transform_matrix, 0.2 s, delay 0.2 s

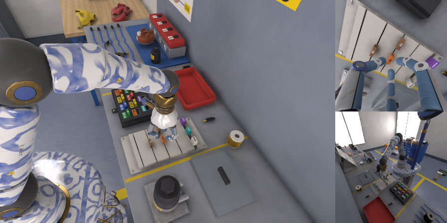R 454 196 68, 0 0 -100, 97 24 0, 28, tips 0 -22 147, 19 11 146, -19 11 147. Camera 384 -188 677, 13 62 -77, 99 -14 5
matrix: -0.238 0.971 0.003 0.454 0.971 0.238 -0.004 0.196 -0.004 0.002 -1.000 0.068; gripper: 0.028; thumb: 0.000 -0.022 0.147; index: 0.019 0.011 0.146; middle: -0.019 0.011 0.147

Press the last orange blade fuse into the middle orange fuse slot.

matrix: -0.239 0.971 0.007 0.453 0.971 0.239 -0.011 0.196 -0.012 0.004 -1.000 0.044; gripper: 0.019; thumb: 0.000 -0.017 0.147; index: 0.016 0.009 0.146; middle: -0.014 0.008 0.147
